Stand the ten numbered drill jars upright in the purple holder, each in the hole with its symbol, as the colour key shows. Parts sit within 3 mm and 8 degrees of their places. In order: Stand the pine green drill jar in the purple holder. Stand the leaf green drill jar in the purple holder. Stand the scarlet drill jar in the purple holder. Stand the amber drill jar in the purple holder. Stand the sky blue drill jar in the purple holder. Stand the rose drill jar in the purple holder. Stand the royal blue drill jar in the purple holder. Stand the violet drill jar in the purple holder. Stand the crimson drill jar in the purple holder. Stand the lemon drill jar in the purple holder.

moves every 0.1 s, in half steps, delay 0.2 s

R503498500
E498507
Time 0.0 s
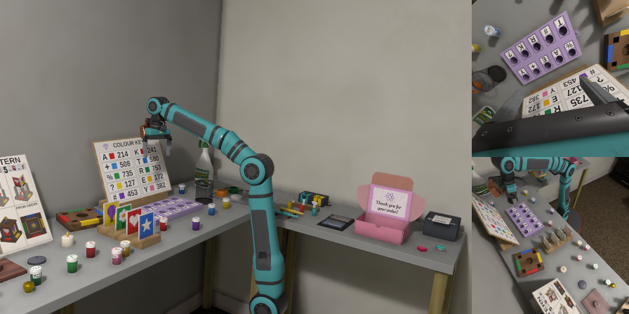C512 R415612733500600500424500435110

E493520
E489531
E490528
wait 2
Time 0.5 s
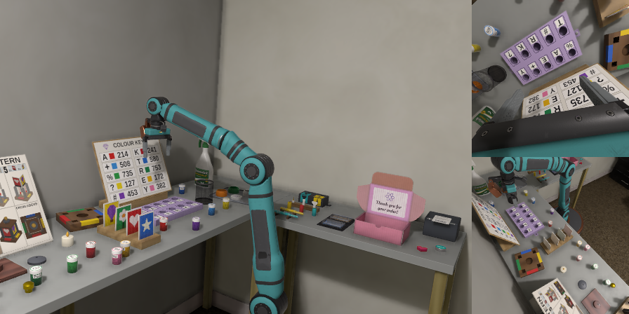C512 R414612733500600500424500435110

hold
hold
hold
hold
R499500486500500500484
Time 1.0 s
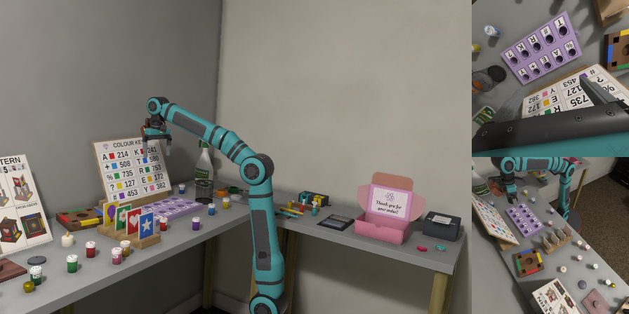C512 R414612733500600500424500435110

R495504469500500500468
R485510437502496501500
R478516412503492503484
R471520390503488503500
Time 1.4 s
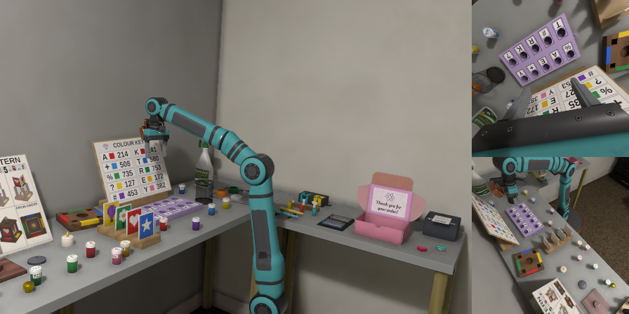C512 R413613728500600500424500434078

R468522383503484505484
R467524379503480506500
R468524379504476507500
R466524377504474507500
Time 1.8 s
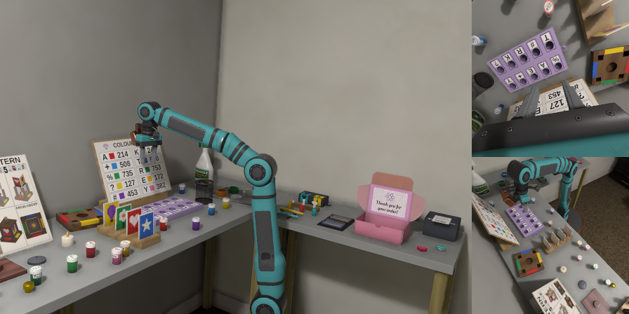C512 R407617707498600503431501427046

R464524377504474507500
R463524378505474509500
R464524377504472509500
R465524377504472509500
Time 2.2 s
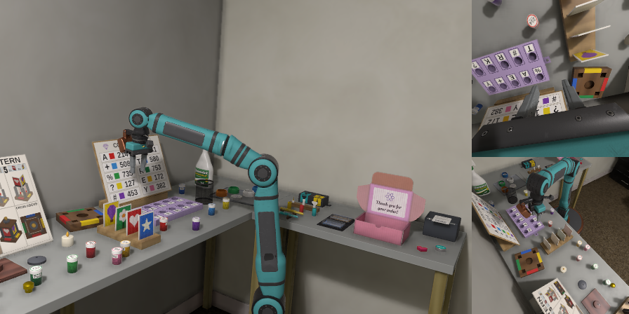C512 R400622685493600506444501417046

R466524375502470511500
R464524376501470511500
R464522377503470510500
R464524376502470510500
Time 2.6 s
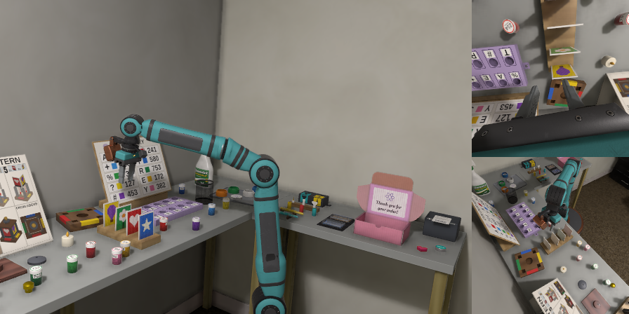C512 R393627662486599506460500408046

R463524375502470510500
R464524375502470512500
R462524376501470512500
R462524375501468512500
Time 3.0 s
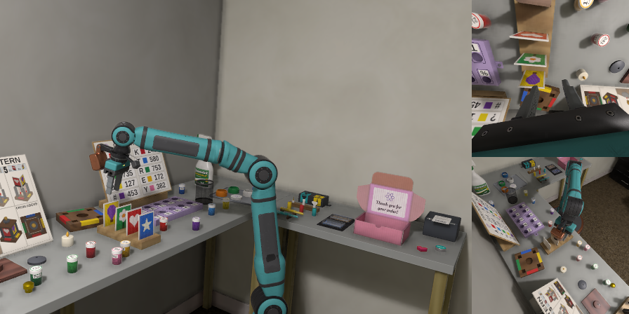C512 R386632639479598505479501402046

R462526375498468511500
R463526376497468510500
R464524376499470510500
R462526375498470512500
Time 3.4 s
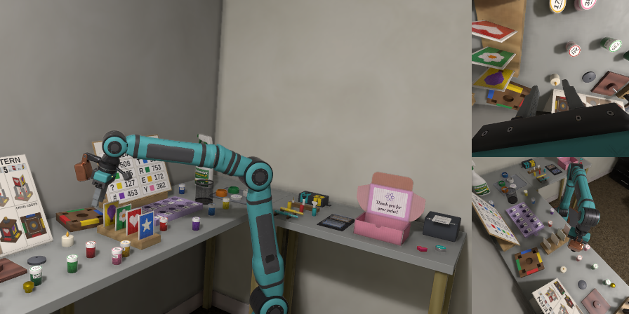C512 R378637616472596501499500400046

R464526373498468512500
R464528375497468512500
R464526374496470512500
R462528375496470511500
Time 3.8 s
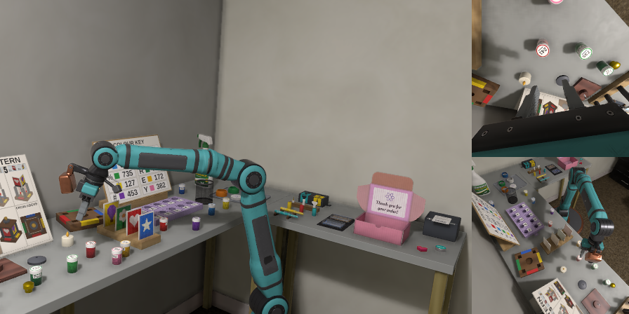C512 R371643592466594494518501402046

R464530374496470509500
R462532377495470509500
R461534379494470511500
R463540387494472510500
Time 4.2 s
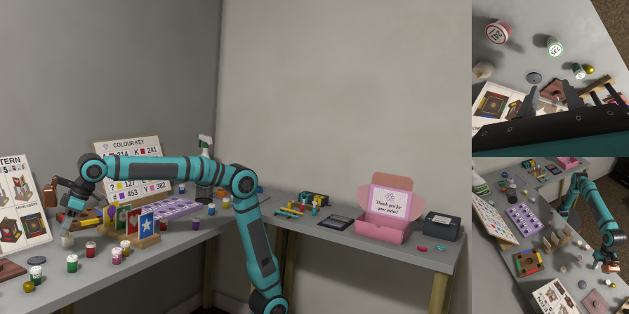C512 R364649569462592486536500407046

R465544401494476508500
R474544431496484504500
R483534461
R493518484499496502500
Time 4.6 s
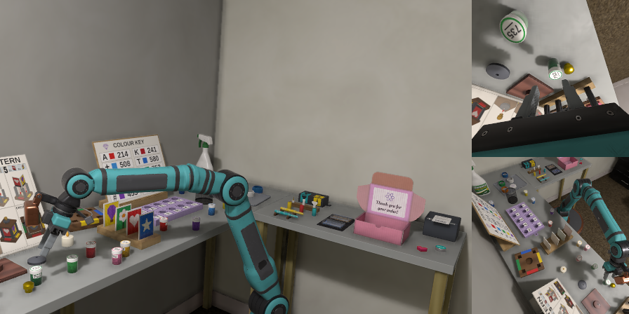C512 R358657551461589477550500414046

hold
hold
hold
hold
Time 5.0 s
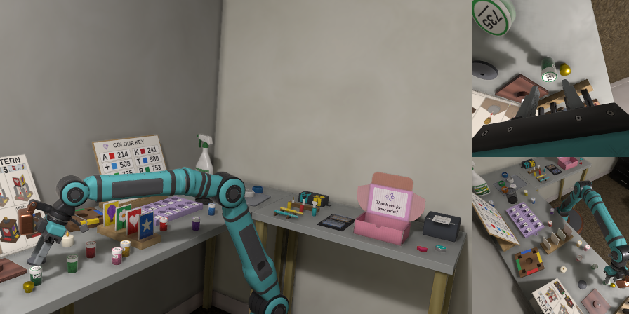C512 R356660549461589476552500414046

hold
R504496500
R504494500
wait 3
R504514498
R502530497
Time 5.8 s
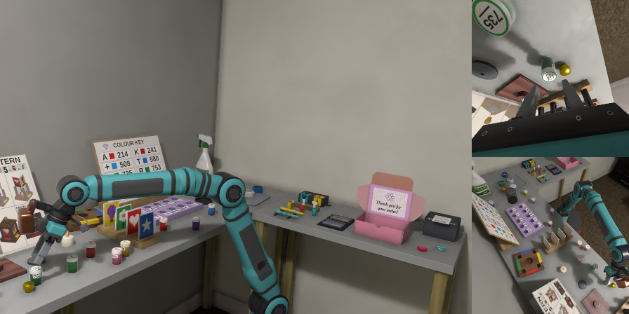C512 R356659549461589476552500414046

R502540497
R501538498
R503524499
R503512499
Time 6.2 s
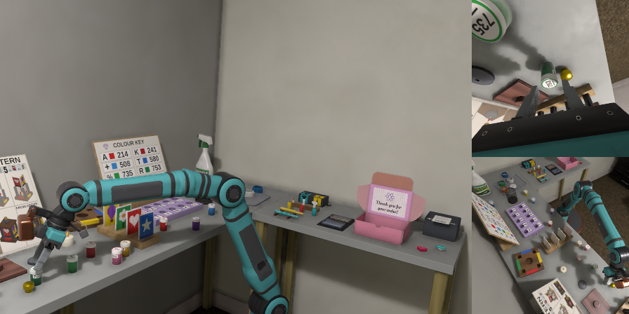C512 R356666548461589476552500414046

hold
hold
R504496500500500500483
hold
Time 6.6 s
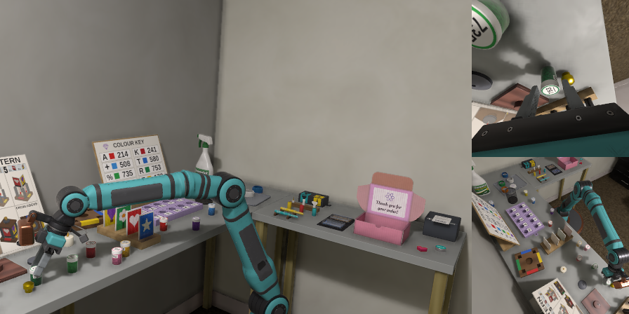C512 R356668548461589476552500414046

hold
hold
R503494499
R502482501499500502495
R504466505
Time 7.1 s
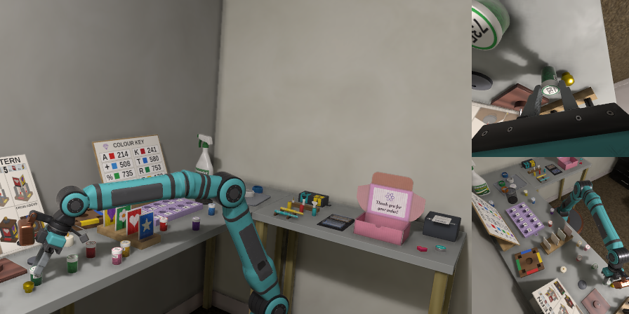C512 R357668548461589476552500414033

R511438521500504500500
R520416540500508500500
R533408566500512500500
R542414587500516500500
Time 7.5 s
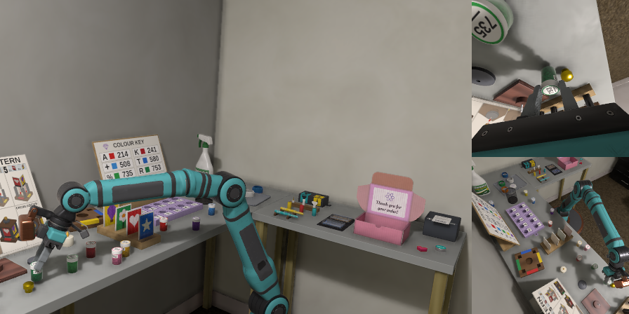C512 R357661550460589477551500414034

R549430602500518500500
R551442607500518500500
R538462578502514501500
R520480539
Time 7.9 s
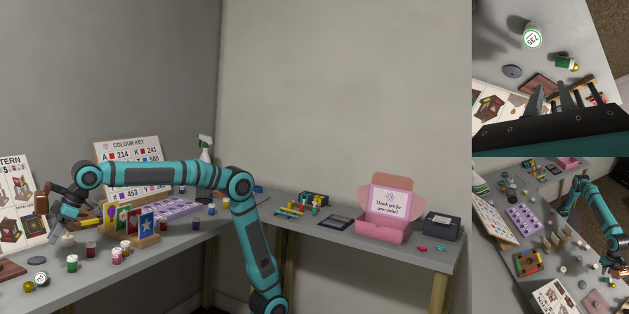C512 R365646566458589480542499409028

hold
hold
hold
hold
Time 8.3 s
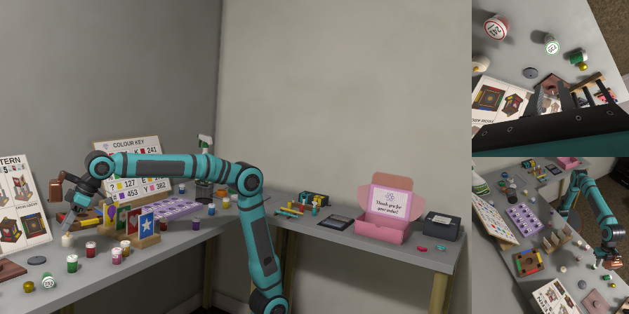C512 R368643574457589483538500407028

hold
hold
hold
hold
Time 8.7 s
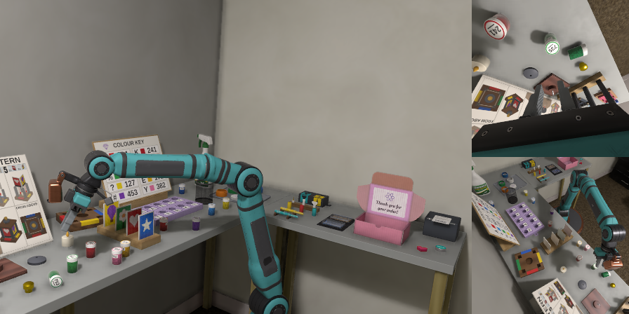C512 R368643574457589483538500407028

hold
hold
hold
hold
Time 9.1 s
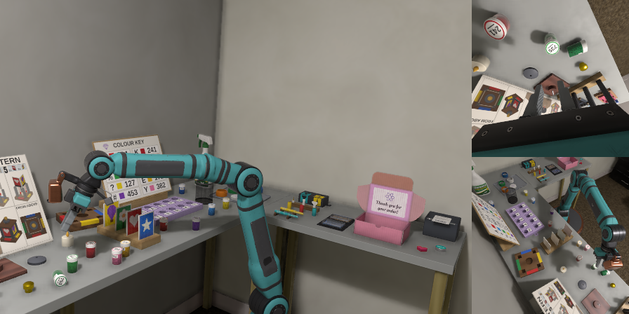C512 R368643574457589483538500407028

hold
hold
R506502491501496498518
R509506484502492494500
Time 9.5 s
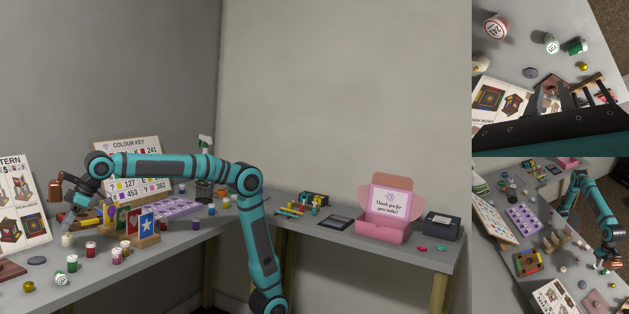C512 R368643574457589483538500407028

R512512475505484489500
R516514474507476483500
R516512474512470479500
R516510477514466478500
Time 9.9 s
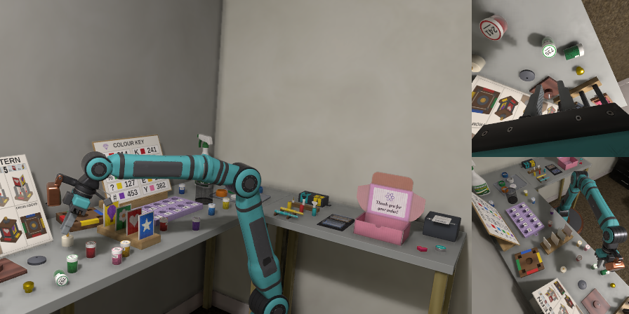C512 R369645570464592482546500411028

R515512479515466479500
R517512482516466479500
R516510482517466480500
R514510483519464480500
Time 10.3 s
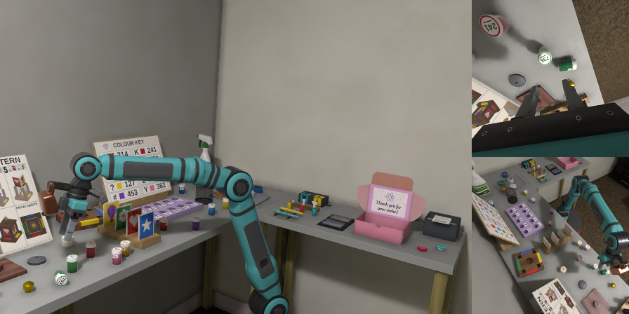C512 R372648566481597485564500423046

R513508483521466481500
R513510485522466482500
R514508485521466485500
R513508487522466486500
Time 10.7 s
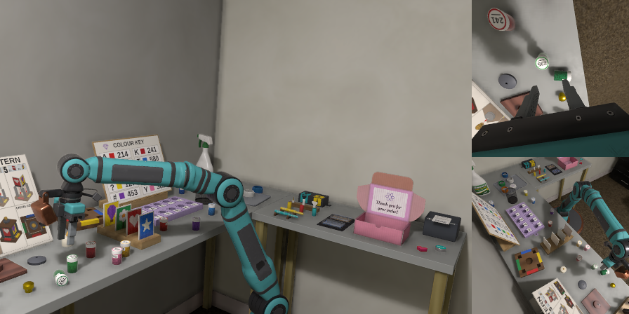C512 R374650563495600495579501439046

R511508488524466486500
R511506487525466487500
R510508485526464489500
R509506487524466491500
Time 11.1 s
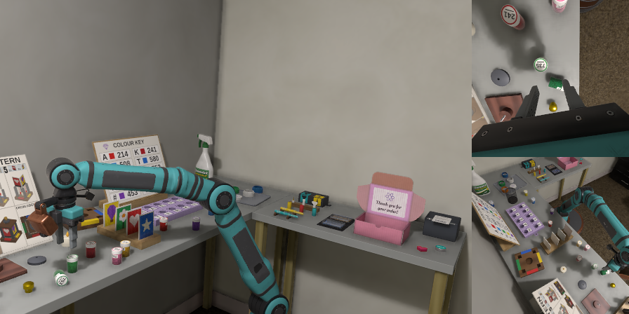C512 R375652561504599510591501459046

R508506488525466492500
R508506487525466494500
R507506488528466495500
R506506489528466496500
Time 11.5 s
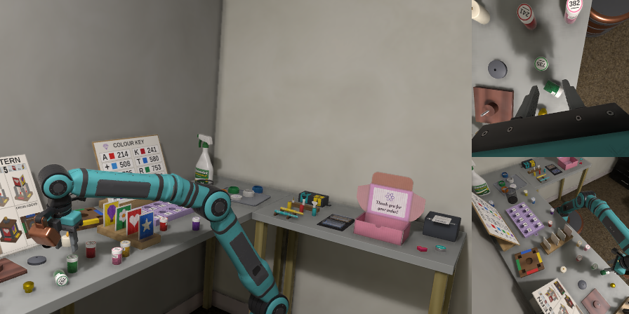C512 R376654558505596526598501480046

R504506489528466498500
R505506488528466499500
R506506486528464501500
R504506486526464503500
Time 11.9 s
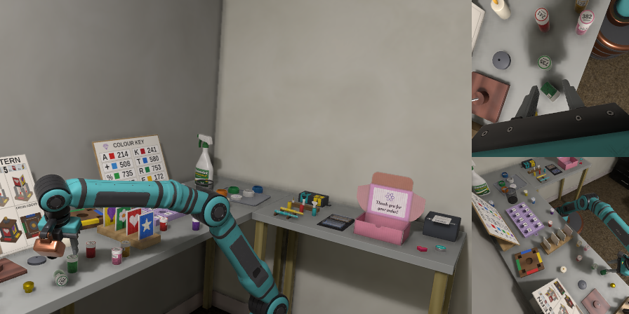C512 R377655556499590543600500502046

R503506486526466504500
R502506488525466506500
R501508486527466507500
R500508484527464509500
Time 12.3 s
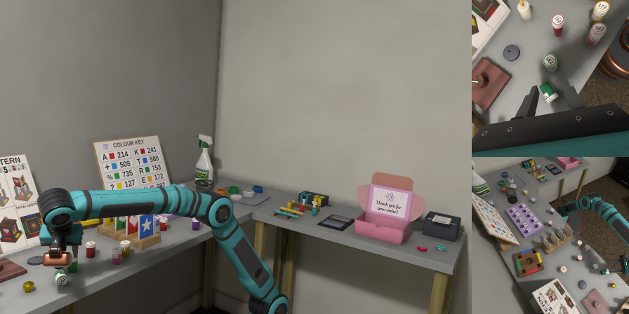C512 R377657554486581556597500525046

R499512483524464512500
R500516483523466513500
R502520486521470512500
R501528485518474509500
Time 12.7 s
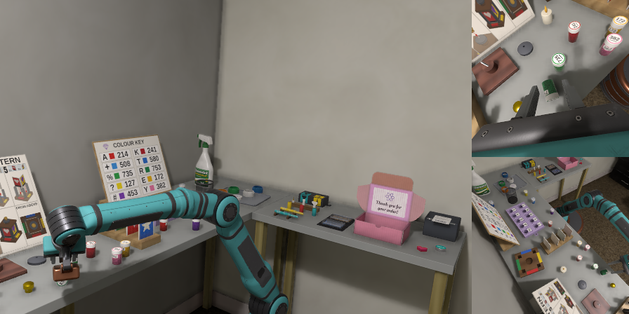C512 R376660551467570563589500546046

R501534491510484506500
R502532497
R502520501501498503500
R502508501
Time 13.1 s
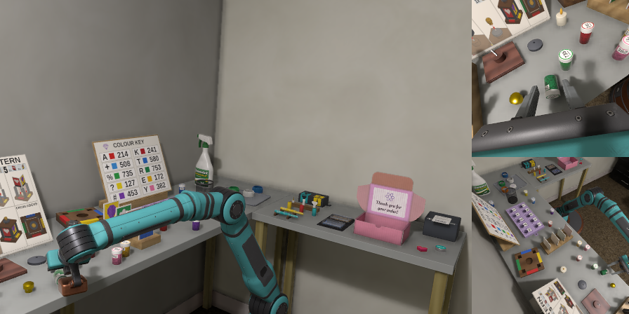C512 R376666549457563565583499556046

hold
hold
R501508498498502499500
R501520498498504499500
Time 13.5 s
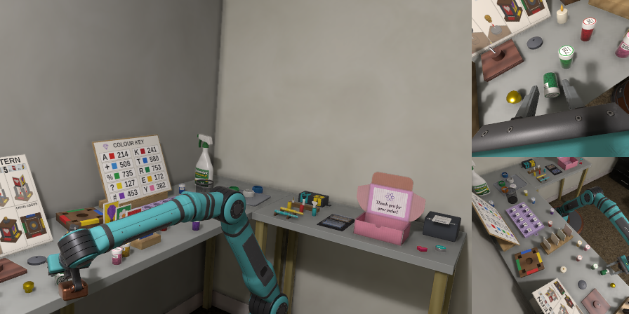C512 R376667549456563564583500556046

R501528498
R502526501
R502520501
R502516501
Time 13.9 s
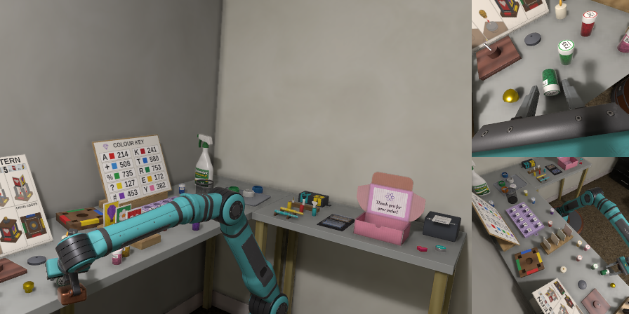C512 R376672549458563565584500555046

R503508499
R503502499
R503498499
hold
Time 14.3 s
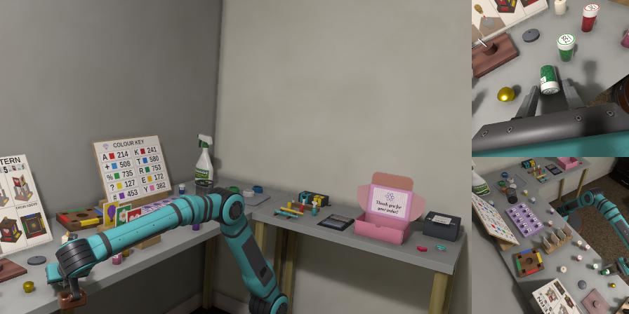C512 R376674549458563565584500555046

hold
R502498501500500500482
hold
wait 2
R503494499
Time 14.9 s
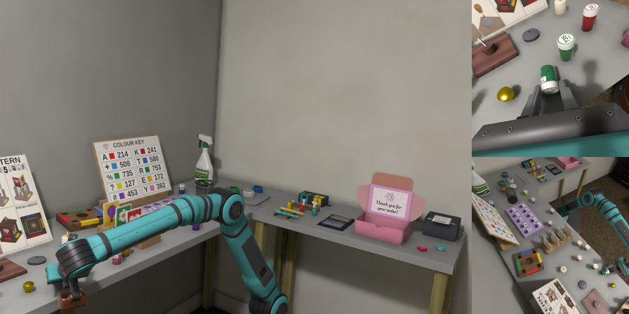C512 R376674549458563565584500555033

R503490499500500500495
R503484499
R502478501
R506458506500502500500
R515432514498506499500
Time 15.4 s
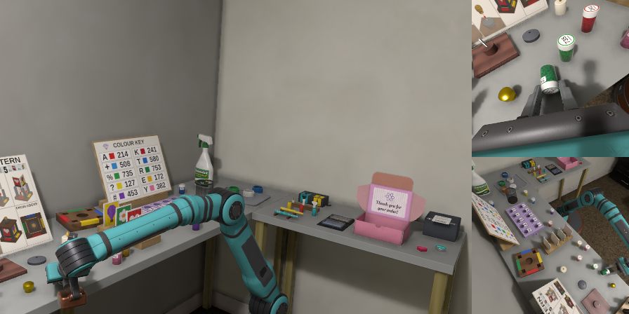C512 R376673549458564565584500555033

R530412531493516496500
R545410552487526494500
R557424569484534492500
R561440576481536492500
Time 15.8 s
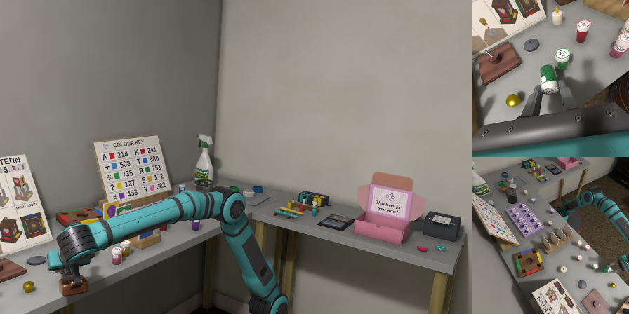C512 R379661552463566565587500550033

R563452578482538492500
R562460576481538493500
R563466576481540494500
R563470575479538494500
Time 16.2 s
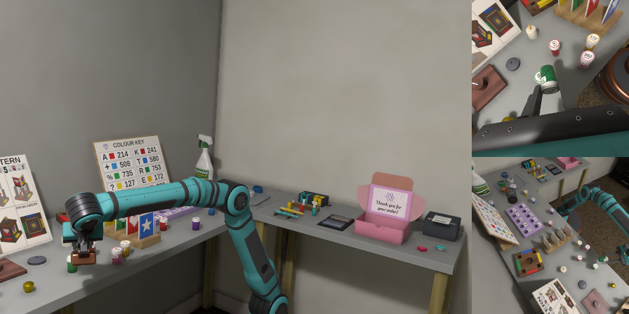C512 R390650566481575563596500529033

R563472574478538498500
R561474575478538499500
R559476575480540501500
R557480575480538500500
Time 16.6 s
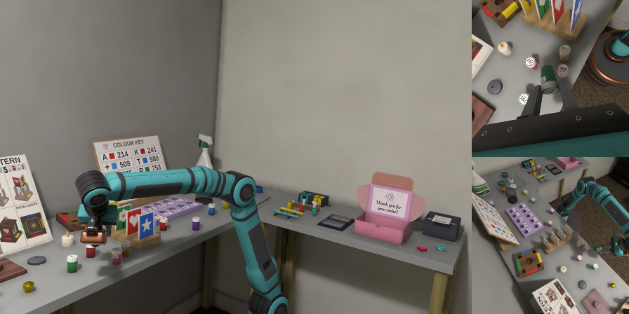C512 R401645580498583555600500504033

R556482573480538501500
R555482574480538504500
R552484574481538505500
R551484574479538507500
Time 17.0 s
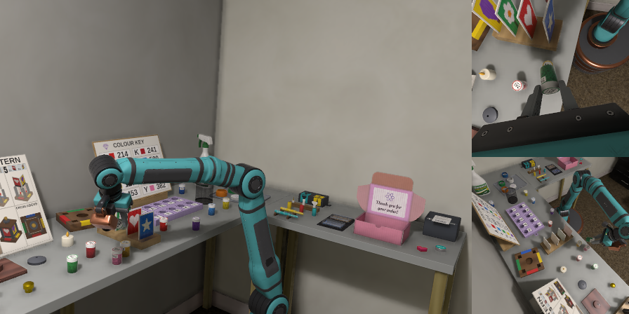C512 R411642594510590543598499480033

R548486575479538506500
R548486576480538510500
R543488577483538510500
R543488577483536511500
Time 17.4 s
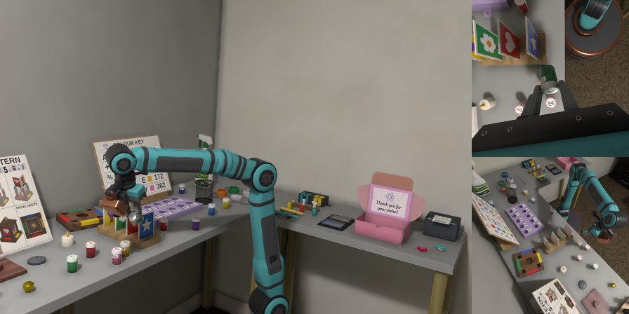C512 R420640608515595527590499456033

R541490578484536512500
R537490579483538514500
R534492580484538515500
R532492581485538516500
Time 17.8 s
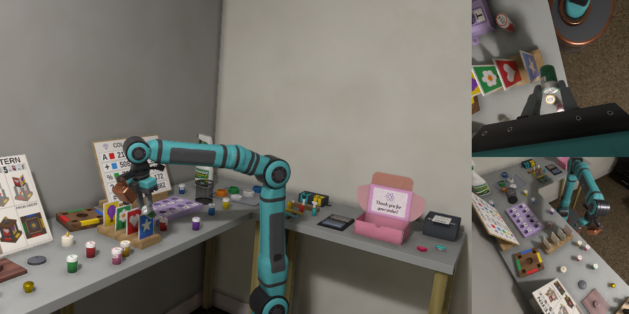C512 R427638622512598513577499436033

R529494585487536516500
R527496585490536518500
R522498586490536520500
R520498587491538520500
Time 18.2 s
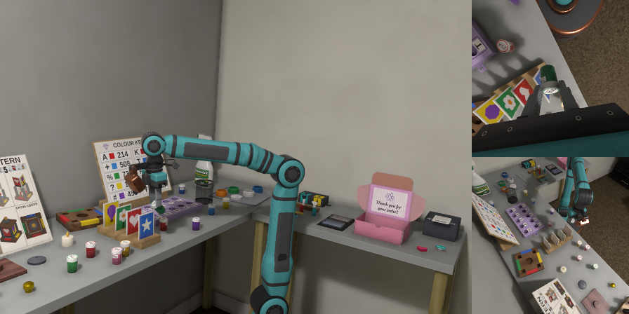C512 R432638638504600501559498419033

R516500589492538521500
R513502591493538521500
R509504592495536522500
R507506595496536522500
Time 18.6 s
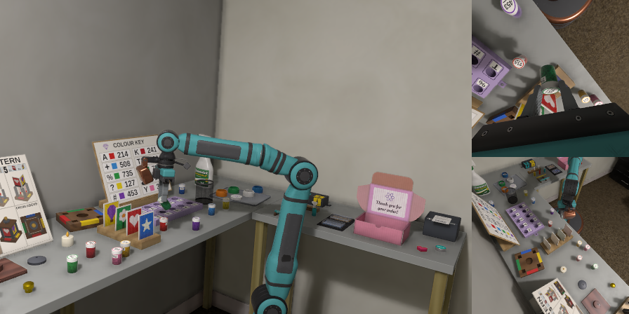C512 R435638654491599495538498408033

R504508595497536522500
R502510598499538522500
R500512598500538522500
R500512599501538522500
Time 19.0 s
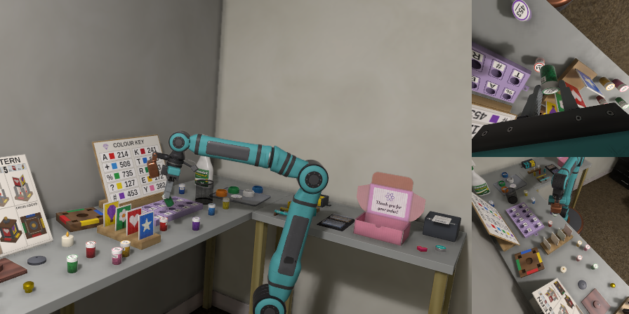C512 R436640672476597495516499401033

R498514600503536522500
R498516600504536522500
R498518602507538524500
R499518601509538523500
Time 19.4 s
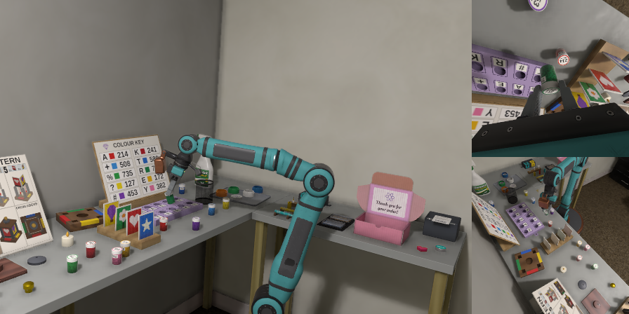C512 R436643690463593502492498400033

R497522602508538523500
R498528603509538520500
R498536599510536520500
R501546589511532517500
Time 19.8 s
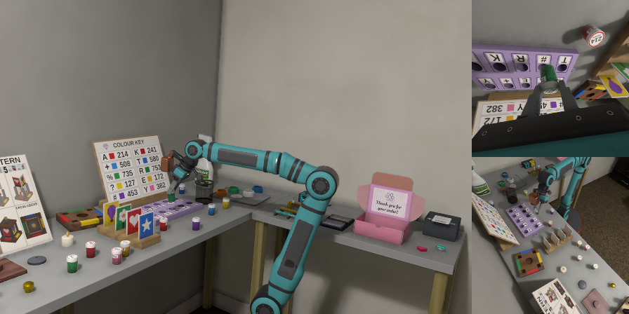C512 R435647709452586515468499405033

R501550567510524513500
R502546539506514508500
R500532513504506503500
R501516502
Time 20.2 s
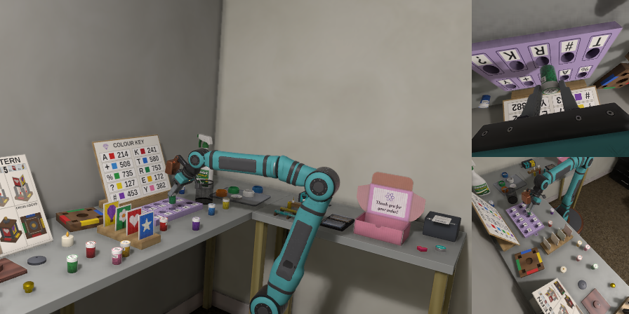C512 R435655725447580529451500413033

hold
hold
hold
hold
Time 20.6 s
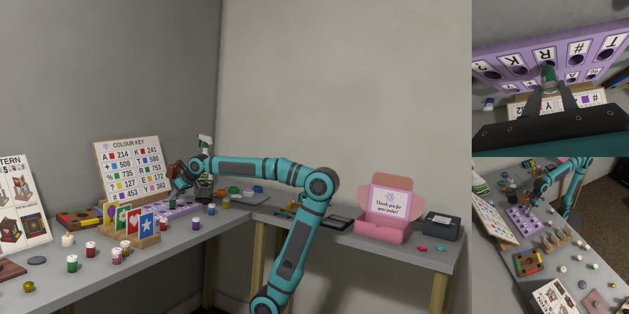C512 R435659726447579531450500413033

hold
R501498497
hold
R501498497
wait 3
R502500496499498503500
R502502496498498504500
R503506498
R502508499
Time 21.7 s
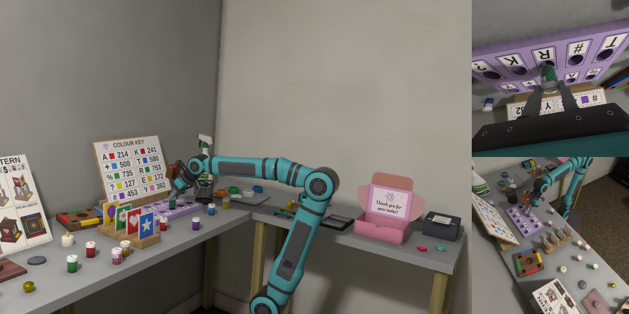C512 R435659725447579530450500413033

R502510499
R502510499
R502510499
R502508499
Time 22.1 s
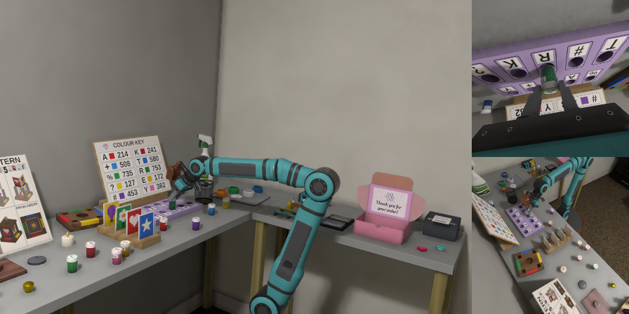C512 R435661725446579529451499413033

R501508497
R501508497
R502510499
R502510499
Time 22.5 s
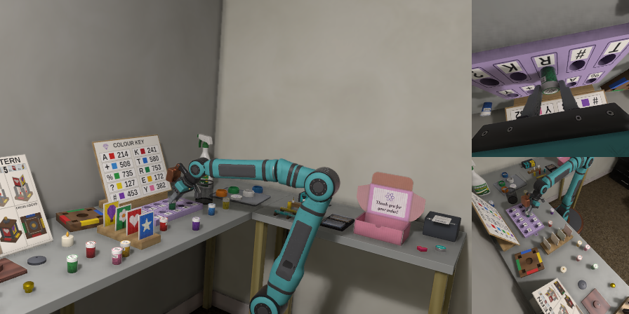C512 R435663725446579529451499413033

R502510499
R502510499
R502510499
R502506499
